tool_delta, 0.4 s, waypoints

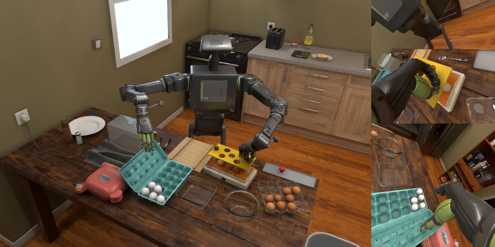R -179 854 1224, 1 100 0, 29 0 -96, 96, tips 15 -12 123, 21 106 124, 4 106 125, -13 107 122, -28 104 102. L 342 985 1259, 0 100 2, 34 2 -94, 21, tips 15 -27 125, 24 -63 125, 7 -62 125, -10 -43 56, -22 -42 51. Base. Camera 1910, 0 52 86, 100 -1 0

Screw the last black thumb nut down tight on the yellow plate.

R500500500 L500500500500499447509t500504500i500495500m500495500r500500501l500500500 B500500500
